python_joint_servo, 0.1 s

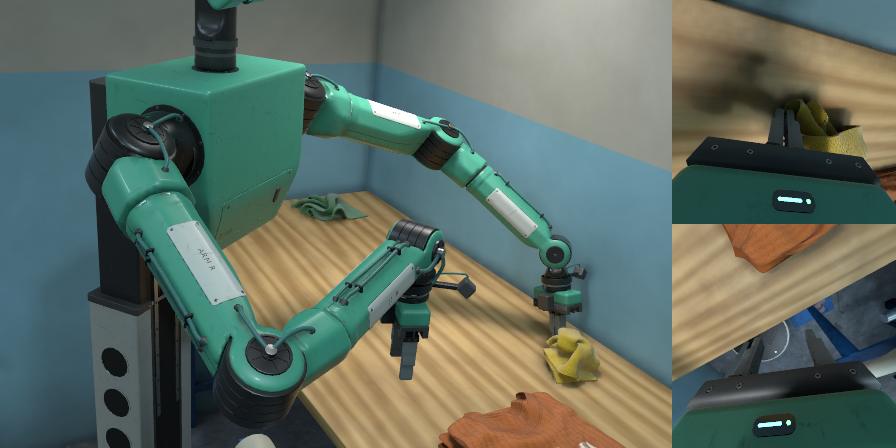R joints 61 26 -76 115 66 -102 49, 462 -53 1019, 0 -1 -100, 55 -84 1, 62. L joints 61 55 -96 56 106 -44 45, 644 546 815, 22 -17 -96, 77 -58 28, 3. Torso joints 781. Base. Camera 799 -1107 1696, -38 85 -37, 90 43 6
right.servo_j([1.063, 0.461, -1.319, 2.002, 1.156, -1.774, 0.860])
right.gripper.move(0.062)
left.servo_j([1.072, 0.957, -1.674, 0.975, 1.855, -0.769, 0.789])
left.gripper.move(0.003)
torso.move(0.781)
base.move(0.000, 0.000, 0.000)

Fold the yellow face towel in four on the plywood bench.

left.servo_j([1.069, 0.947, -1.670, 0.960, 1.860, -0.772, 0.782])
left.gripper.move(0.000)
